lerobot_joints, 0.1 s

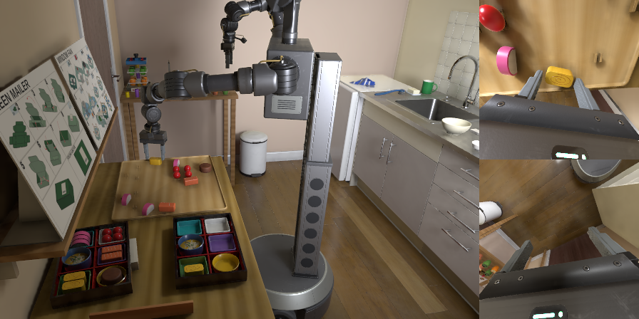R joints -8 127 12 122 -69 31 135, 365 -483 348, 0 0 -100, 0 100 0, 110. L joints 85 6 -112 58 -68 8 54, 614 126 42, 0 0 -100, 100 -1 0, 62. Torso joints 817. Base. Camera 79 1567 753, 9 -90 -43, -99 -11 2
{"right_j1.pos": -8.4, "right_j2.pos": 126.8, "right_j3.pos": 11.8, "right_j4.pos": 122.3, "right_j5.pos": -69.5, "right_j6.pos": 30.8, "right_j7.pos": 134.7, "right_grip.pos": 100, "left_j1.pos": 85.4, "left_j2.pos": 5.9, "left_j3.pos": -112.3, "left_j4.pos": 58.4, "left_j5.pos": -68.2, "left_j6.pos": 7.7, "left_j7.pos": 54.5, "left_grip.pos": 57, "t1.pos": 816.8, "forward.pos": 0.0, "left.pos": 0.0, "turn_left.pos": 0.0}

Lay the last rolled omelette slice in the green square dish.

{"right_j1.pos": -8.4, "right_j2.pos": 126.8, "right_j3.pos": 11.8, "right_j4.pos": 122.4, "right_j5.pos": -69.5, "right_j6.pos": 30.8, "right_j7.pos": 134.8, "right_grip.pos": 100, "left_j1.pos": 84.9, "left_j2.pos": 5.8, "left_j3.pos": -112.5, "left_j4.pos": 57.8, "left_j5.pos": -67.8, "left_j6.pos": 7.4, "left_j7.pos": 54.2, "left_grip.pos": 57, "t1.pos": 816.9, "forward.pos": 0.0, "left.pos": 0.0, "turn_left.pos": 0.0}
